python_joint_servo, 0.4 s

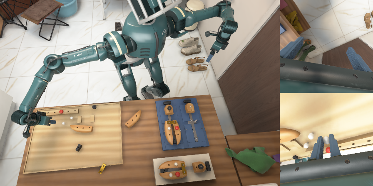R joints 77 103 -95 54 -70 92 -13, 154 -720 821, -7 27 -96, -63 -76 -16, 16. L joints 110 79 -86 127 -72 106 -107, 317 322 980, -1 0 -100, -39 92 0, 110. Torso joints 295. Base. Camera 666 -434 1756, -39 25 -89, 51 86 2
right.servo_j([1.340, 1.803, -1.654, 0.942, -1.229, 1.614, -0.219])
right.gripper.move(0.016)
left.servo_j([1.927, 1.386, -1.509, 2.216, -1.254, 1.859, -1.862])
left.gripper.move(0.110)
torso.move(0.295)
base.move(0.000, 0.000, 0.000)

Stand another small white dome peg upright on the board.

right.servo_j([1.469, 1.885, -1.683, 1.000, -1.122, 1.459, -0.442])
right.gripper.move(0.000)
left.servo_j([1.927, 1.385, -1.509, 2.216, -1.254, 1.859, -1.862])
